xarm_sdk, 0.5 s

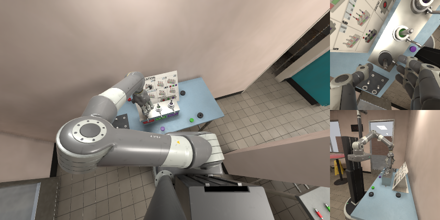R 400 311 224, 0 0 -100, -71 -71 0, 63, tips 0 -44 176, 30 42 178, 0 42 178, -30 42 178. Base. Head 0 63. Camera 3 156 944, 45 0 -89, -1 -100 0
arm.set_servo_cartesian([399.9, 311.5, 224.2, -179.8, 0.0, -44.8])
arm.set_gripper_position(353)
arm.move_thumb(0.0, -44.4, 175.6)
arm.move_index(30.3, 42.3, 178.0)
arm.move_middle(0.0, 42.2, 178.2)
arm.move_ring(-30.3, 42.1, 178.0)
base.move(0.0, 0.0, 0.0)
head.move(-0.4, 63.2)

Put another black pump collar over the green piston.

arm.set_servo_cartesian([392.7, 271.1, 258.5, -179.9, 0.3, -36.3])
arm.set_gripper_position(375)
arm.move_thumb(0.0, -46.4, 175.5)
arm.move_index(30.3, 44.3, 178.0)
arm.move_middle(0.0, 44.2, 178.2)
arm.move_ring(-30.3, 44.1, 178.0)
base.move(-0.1, 0.0, 0.0)
